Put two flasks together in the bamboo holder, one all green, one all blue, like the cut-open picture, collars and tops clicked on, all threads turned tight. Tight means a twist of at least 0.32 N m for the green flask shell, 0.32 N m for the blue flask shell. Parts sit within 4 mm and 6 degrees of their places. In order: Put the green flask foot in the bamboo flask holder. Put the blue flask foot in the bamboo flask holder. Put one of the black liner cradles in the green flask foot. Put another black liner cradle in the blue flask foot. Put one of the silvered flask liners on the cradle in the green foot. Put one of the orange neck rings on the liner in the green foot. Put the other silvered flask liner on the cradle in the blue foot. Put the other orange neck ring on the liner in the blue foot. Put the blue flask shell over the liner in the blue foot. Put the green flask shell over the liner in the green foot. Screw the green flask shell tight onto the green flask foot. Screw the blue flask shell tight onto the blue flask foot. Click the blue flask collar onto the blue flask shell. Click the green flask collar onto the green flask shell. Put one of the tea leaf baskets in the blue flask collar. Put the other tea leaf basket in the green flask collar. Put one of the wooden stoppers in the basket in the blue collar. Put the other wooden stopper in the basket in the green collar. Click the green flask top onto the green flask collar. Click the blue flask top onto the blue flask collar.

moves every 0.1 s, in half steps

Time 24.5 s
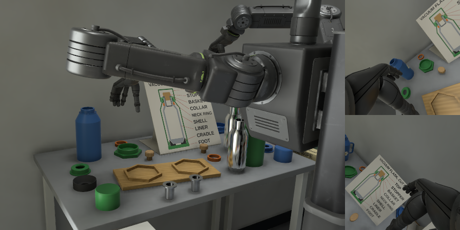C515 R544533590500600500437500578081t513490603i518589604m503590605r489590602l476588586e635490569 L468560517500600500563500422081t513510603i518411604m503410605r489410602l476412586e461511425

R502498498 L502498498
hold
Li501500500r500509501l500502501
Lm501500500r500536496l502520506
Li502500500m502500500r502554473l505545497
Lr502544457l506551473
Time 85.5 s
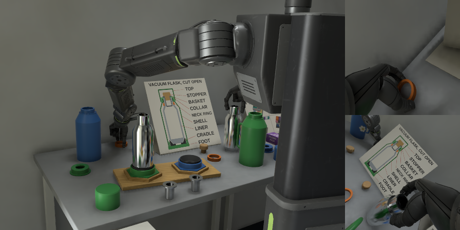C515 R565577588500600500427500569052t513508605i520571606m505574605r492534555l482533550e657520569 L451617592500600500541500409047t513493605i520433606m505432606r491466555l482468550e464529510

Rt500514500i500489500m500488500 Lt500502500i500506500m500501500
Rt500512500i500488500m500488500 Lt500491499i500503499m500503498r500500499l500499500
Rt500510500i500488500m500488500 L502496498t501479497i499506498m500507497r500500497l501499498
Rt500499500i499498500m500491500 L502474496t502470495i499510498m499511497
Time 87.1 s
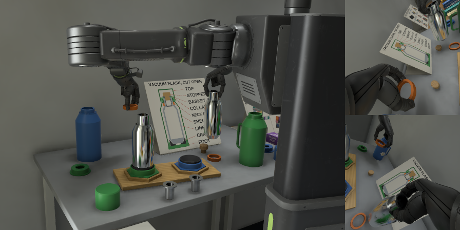C515 R539558570501600500412501547030t513519604i520562605m504560604r492534548l482534544e636511575 L467566547498600500468500405044t513491605i521435605m505433605r492465547l482465543e453510454

R405472371500458502500l500501499e389488500 L567440340498580496500e546526374
R421486359500458502500e392496492 L567454340498580496500e553534385
R433498352500460502500m501490497r499501499e397506487 L563464348498576498500r500499499l500500499
R444504349500462502500e403510484 L549482379498562498500
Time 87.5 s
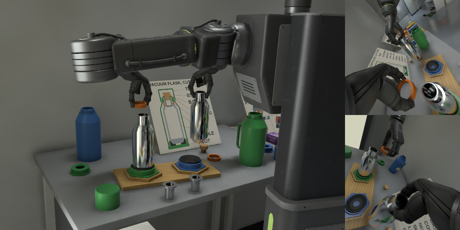C515 R526556548500600500404500526030t513519604i520562606m505560605r492535547l482534543e619510575 L477558522499600501432500426044t513491605i521435605m505433605r492465547l481465543e461515434

R453510358500464502500e406512478 L537502415498544498500
R465518392500472500500 L521512452
R477526429500480500500 L511512477
R490524463
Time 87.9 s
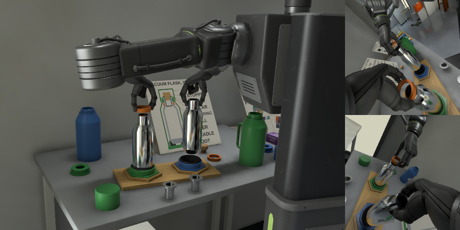C515 R520559532501600500401501512030t513519604i520562606m505561605r491535547l482534543e606512572 L480560514500600501423500436044t513491605i521435605m505433605r492464547l481465542e465517428

R498516484t502526491r500501500l500501500 L504502496498502500500
R503508492
hold
hold
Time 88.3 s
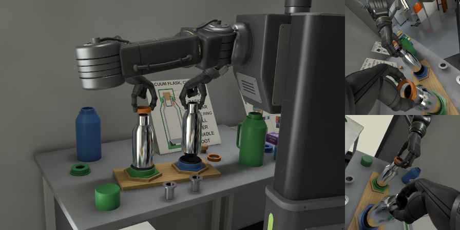C515 R519561530500600500401500510030t512519604i520562606m505561605r491536547l482535543e605514571 L480560514500600500422500437044t513491605i521435605m505433605r492464547l481465542e465517428

hold
R502508500498500502500 L504512496
R502518500496500502500 L507524495
R502526500 L507536495
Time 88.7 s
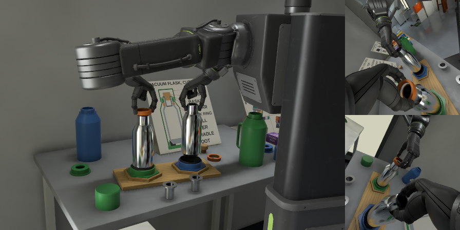C515 R519563530500600499401500510030t512519604i520562606m505561605r491536547l482535543e605515571 L480562513500600500422500437044t513491605i521435605m505433605r492464547l481465542e465517428

R502530500498500502500 L504540496
R504530498 L502540498
R502526498 L502536498
R502518498 L502526498
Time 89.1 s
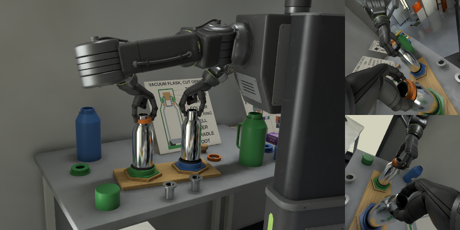C515 R519568530499600498401500510030t512519604i520562606m505561605r491536547l482535543e606518571 L480569513500600500422500437044t513491605i521435605m505433605r492464547l481465542e465517428

hold
hold
hold
L502500498502500500500
hold
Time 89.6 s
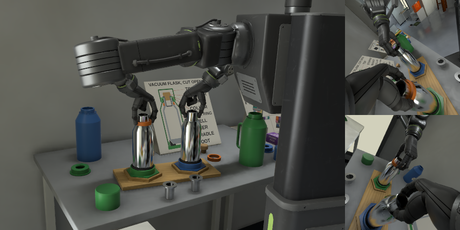C515 R519569530499600498401499510030t512519604i520562606m505561605r491536547l482535543e606519571 L480570513500600500422500437044t513491605i521435605m505433605r492464547l481465542e465516428

hold
hold
R502500498500498500500t502514497i499491499m500495499 L502498498500498500500t501485498i498507499m500508499
Rt499500500i500499500m500499500 L502498498500496500500t501500500i500501500m500501500
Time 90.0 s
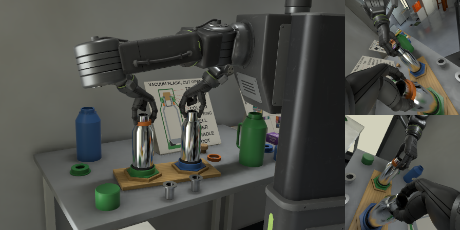C515 R519569530499600498400499510031t512519604i520563606m505561605r491536547l482535543e606519571 L480570513500600500423500437045t513492605i520435605m505433605r492464547l481465542e465517428

R502500498500496500500t500499500i500501500m500501500 Lt500501500i500499500m500499500
R504496498500498500500t500499500i500502500m500501500 L502494498t500501500i501498500m500498500
R504480500t500499500i500502500m500502500 L504472500t500501500i500498500m500498500
R508458503t500498500i500503500m500503500 L509446511500502500500t500502500i500497500m500497500e493500509
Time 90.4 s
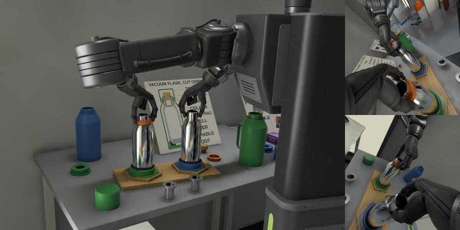C515 R519567530499600498400500509036t512516604i521565606m505563605r491536547l482535543e606519571 L480568513500600500423500436050t513494605i521432605m505431605r492464547l481465542e466517427

R528436517500506500500t500491500i500507500m500509500r500500501l500498502e525456513 L524428543498512498500t500506500i500491500m500492500r500500501l500501503e466494553
R555424534500514500500t500490500i499508500m500510500r500497503l500499502e554448520 L542428581494524497500t500509500i500487500m500489500r500501505
R580422557500522500500i499505500m500507500r500498505l501498505e584444523 L564462615492540497500t500507500r500501504l501502505
R599426569500526500500m500502500r500499503l500500503 L582504632494550497500t500503500i499495500r500501506l501501502
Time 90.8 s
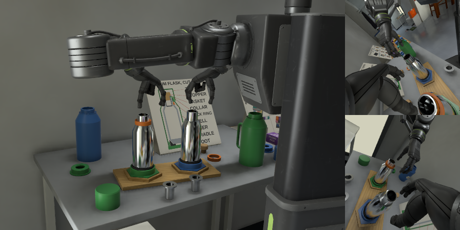C515 R527556536499600498401499517053t512507605i520572606m505573605r491534551l482533546e613512574 L487559526501600497415499447070t513503605i521420605m505420605r492465551l482467547e458514440

R603432571500528500500t501499500r500500502l500500502 L599548623498554498500
R599438567500526498500r500500502l500500501 L611580606502554500500r500501504l500500501
R581450551500520498500l500500501 L619600587504552500500r500500502
R560464537500514498500r500500502l500500501 L625610574504550500500e515496697
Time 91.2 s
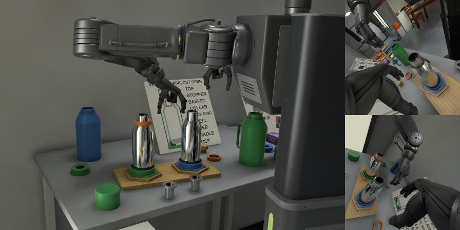C515 R542547546499600499404499529054t513506604i520572606m505573605r491534553l481534548e631505575 L504571544500600496403499475070t513502605i520419605m505419605r492466555l482467548e451507473

R536480520r500500502l500500501 L627612568504546498500l500500501
L630612566506542499500l500500501
R508496503500502500500l501500501 L634612563506536499500l501500501
L637612557506530499500l501500502e582562654
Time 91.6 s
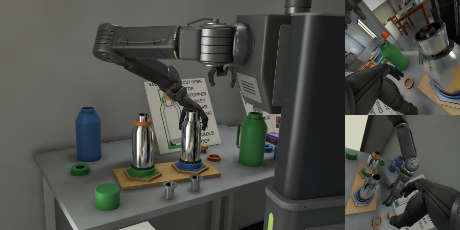C515 R545545548499600498405500532054t513506604i520572606m505573605r491534555l482533549e636504575 L524589555500600497400500497070t513502605i520419605m505419605r492466555l482467549e458511503

L636610547506526499500e592566637
Rl500499501 L627608536506522499500l500500501
L596596522506516501500
L559580510506510501500
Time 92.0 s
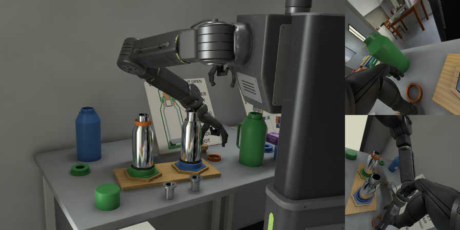C515 R545545548499600499405499532054t513506604i520572606m505573605r491534555l482533550e636504575 L541604560500600498400500508070t513502605i520419605m505419605r492466555l482467550e472522523

L528554503
hold
hold
hold
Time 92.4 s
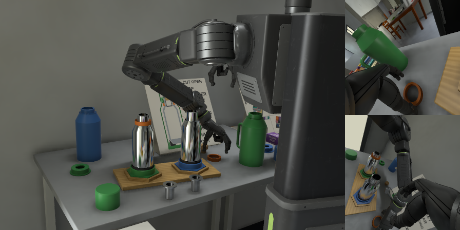C515 R545545548499600499405499532054t513506604i520572606m505573605r491534555l482533550e636504575 L544610561500600500401500510070t513502605i520419605m505419605r492466555l482467550e475526525

L500500498500500500500
hold
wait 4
L498500498
hold
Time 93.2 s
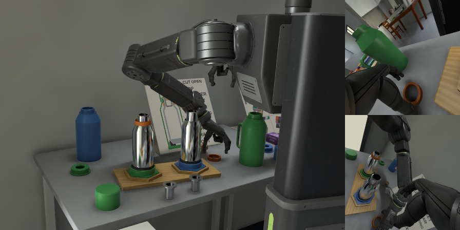C515 R545545548499600499405499532054t513506604i520572606m505573605r491534555l482533550e636504575 L544611561500600500401500511070t513502605i520419605m505419605r492466555l482467550e475527525

hold
hold
hold
L502508498
L502520498
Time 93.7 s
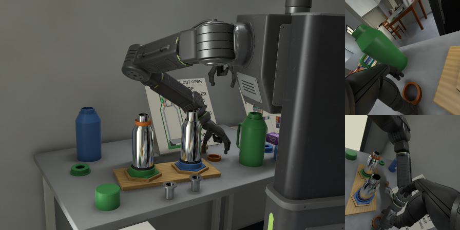C515 R545545548499600499405499532054t513506604i520572606m505573605r491534555l482533550e636504575 L544611561500600500401500510070t513502605i520419605m505419605r492466555l482467550e475527525

L502530498
L500532498
L500524498
L500514498
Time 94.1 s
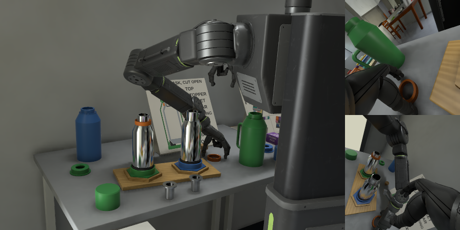C515 R545545548499600499405499532054t513506604i520572606m505573605r491534555l482533550e636504575 L544616561500600500401500510070t513502605i520419605m505419605r492466555l482467550e477530524

hold
hold
hold
R521500512500506500500 L500502498t500498500i500503500m500503500
R541498527500512500500 Lt500492500i500508500m500508500
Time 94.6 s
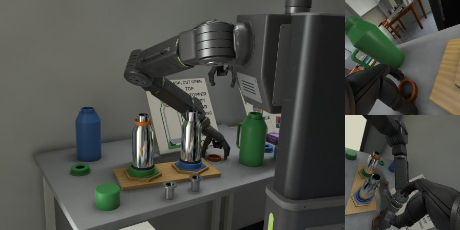C515 R546545549499600499405499532054t513506604i520572606m505573605r491534555l482533550e636504575 L544617561500600500401500511069t513502605i520420605m505420605r492466555l482467550e477531524

R575498550502520500500 L502504498t499489500i500512500m500512500
R601498569502526498500 Lt499489500i500512500m500512500
R620500583500532498500e639498461 Lt500490500i500512500m500512500
R629500588500534498500 Lt500499500i500509500m500512500
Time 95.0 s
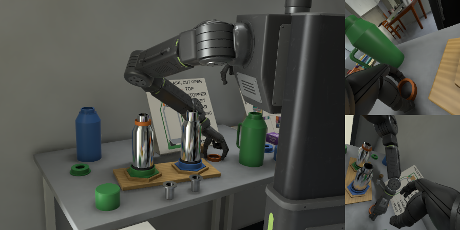C515 R557545557499600499409499542054t513506604i520572606m505573605r491534555l482533550e653504572 L544617561500600500401500511048t512492605i520432605m505432605r492466555l482467550e477531524

R629498588500534498500 Lt500496500i500501500m500501500
R622498583500532498500 L498496498t501487499i500501499m500501498r500500498l500500498
R599498569500528498500 L498478498t501480498i499502499m500501498e496482504
R573500550502520498500 L500450498t501483498i499505499m500505498r500500497l501500498e489462505
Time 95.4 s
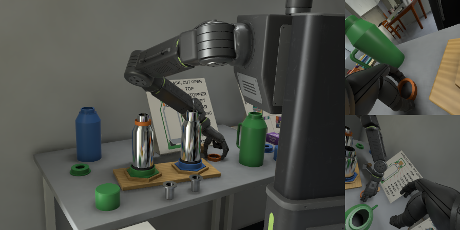C515 R579545572499600499420500559054t513506605i520572606m505573605r491534555l482533550e673505562 L544617561500600500401500510046t513491605i520432605m505432605r492466554l482467549e477531524

R543500529502512498500 L508412501t501484498i499510499m500509498l501499498e485442506
L513380505500498500500t501486498m500510498r500500498e483424506
R508498503 L519358508500496500500r500500498l500500498e485414506
L523346511t501485498r500500498l500500498e486410502
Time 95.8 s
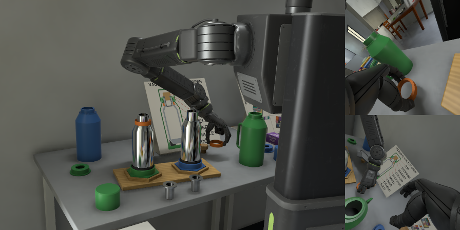C515 R584545576499600500423500563054t513506605i520572606m505573605r491534555l482533550e678505558 L546600562500600500400500510045t513491604i520433605m505433605r492466551l483466546e474520525

L527340511500496500500e492408503
L527336511498496498500t500483498m500508499r500500498l500500498e496412500
L527336509498496498500e500412498
L527338509498496500500
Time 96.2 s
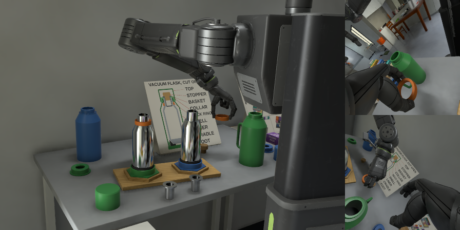C515 R584545576500600500423500564054t513506605i520572606m505573605r491534555l482533550e678505558 L549578564500600501400500507045t513491604i520433605m505433605r492466549l482467544e473505525

L527342509m500508498r500499498l500499499
L525354509500496500500
L521382506e512444499
L516412504
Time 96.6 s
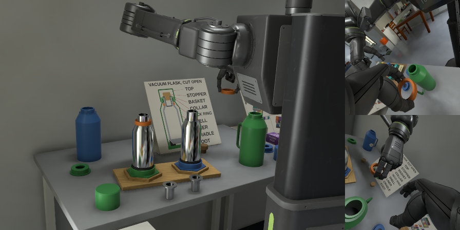C515 R584545576500600500423500564054t513506604i520572606m505573605r491534555l482533550e678505558 L554551566500600501400500505045t512491604i520433605m505433605r492465547l482466543e474493524

L508448501t502484498r499499499l500499499
L504474500
hold
hold
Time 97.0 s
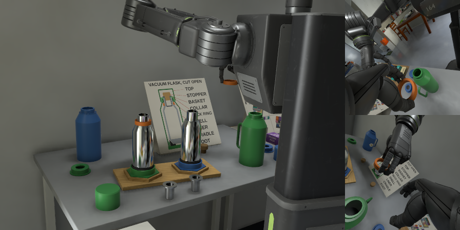C515 R584545576500600500423500564054t513506605i520572606m505573605r491534555l482533550e678505558 L555545566500600500400500505045t513491604i520433605m505434605r491464547l482465542e475490524

hold
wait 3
R496500498
hold
hold
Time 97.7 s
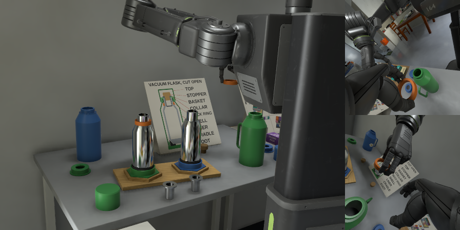C515 R584545576500600500423500564054t513506605i520572606m505573605r491534555l482533550e678505558 L555545566500600500400500505045t513491604i520433605m505434605r491464547l482465542e475490524

hold
R500498496
hold
Lt500483498
B499501504
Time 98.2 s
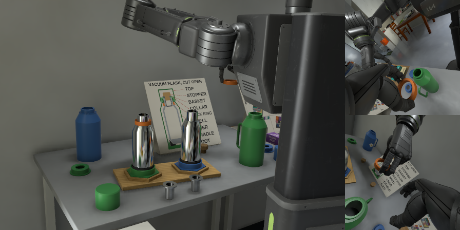C515 R584545576500600500423500564054t513506605i520572606m505573605r491534555l482533550e678505558 L555545566500600500400500505045t513491604i520433605m505434605r491464547l482465542e475490524

B495503515
B490506530
R495498493500500500500 B486509546
R495496491 B482512559
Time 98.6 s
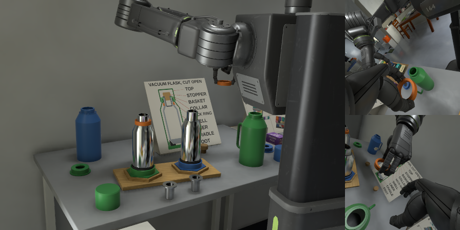C515 R577545573499600500419500559054t513506604i520572606m505573605r491534555l482533550e669505562 L549545562500600500400500499045t513491604i520433605m505434605r491464547l482465542e469490511

B479514567
B477515571
B477514571
B479513567
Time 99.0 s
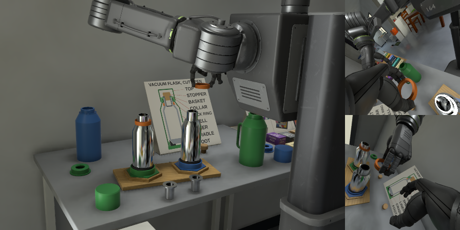C515 R550545556500600500408500539054t513506604i520572606m505573605r491534555l482533550e645505566 L525545539500600500403500477045t513491604i520433605m505434605r491464547l482465542e460490477

B482511559
B485509547
B490507532
B495504516
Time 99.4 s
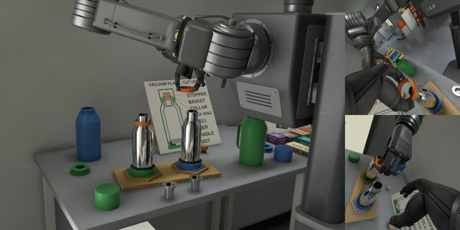C515 R536545543500600500403500526054t513506605i520572606m505573605r491534555l482533550e628505567 L513545523500600501407500463045t513491604i520433605m505434605r491464547l482465542e458490452

hold
hold
hold
hold
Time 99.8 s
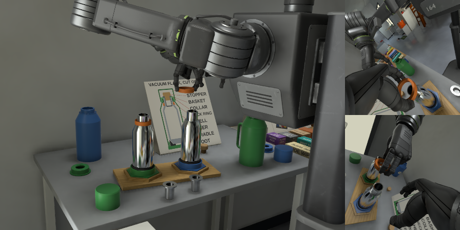C515 R535545543500600499403500525054t513506604i520572606m505573605r491534555l482533550e628505567 L513545523500600500407500462045t513491604i520433605m505434605r491464547l482465542e458490451

hold
hold
hold
hold
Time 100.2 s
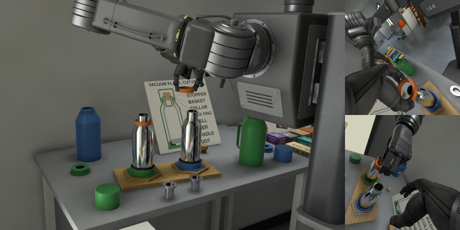C515 R535545543500600500403500525054t513506604i520572606m505573605r491534555l482533550e628505567 L513545522500600500407500462045t513491604i520433605m505434605r491464547l482465542e458490451

hold
hold
R507488509500502500500 L510514505
R514474522500506500500 L518530516500498500500
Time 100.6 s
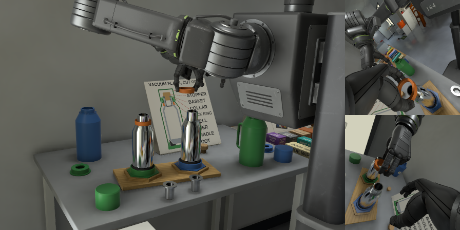C515 R535544544500600499403500526054t513506605i520572606m505573605r491534555l482533550e628505567 L513546523500600500407500462045t513491604i520433605m505434605r491464547l482465542e458490451

R524458539500510500500 L529552529500496500500
R531448550500514500500 L536566538500494500500
R529452547500512500500 L533566532e517524548
R524460537500510500500 L522558520
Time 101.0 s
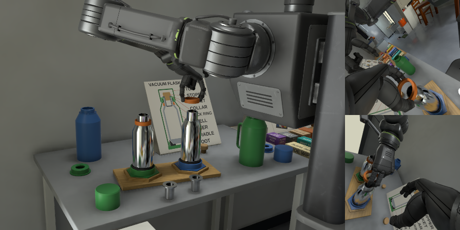C515 R540537551499600499405500532054t513506605i520572606m505573605r491534555l482533550e634503565 L518556529500600500408500460045t513491604i520433605m505434605r491464547l482465542e460494458

R514476522 L511540507
R507486509 L504524500
hold
L500504498
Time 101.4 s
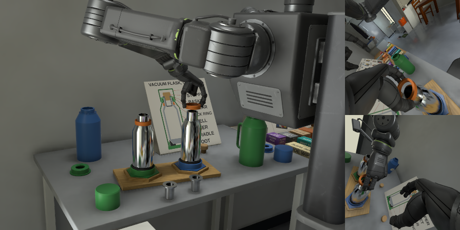C515 R541535553500600499406500533054t513506605i520572606m505573605r491534555l482533550e636502564 L519560529500600500409500460045t513491604i520433605m505434605r491464547l482465542e461496461

hold
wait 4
L498500496
hold
hold
